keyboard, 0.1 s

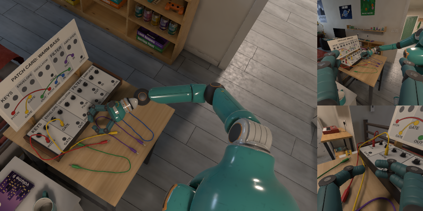R -120 992 452, -84 27 -47, -50 -4 87, 19, tips 0 -18 130, 12 17 131, -12 18 130. L -48 721 -17, 5 7 100, 100 2 -5, 126, tips 0 75 145, 12 -74 147, -12 -74 147. Base. Camera 1071, 13 86 49, 99 -15 0

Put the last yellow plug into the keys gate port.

R> d12 f1 i3 q3 l7
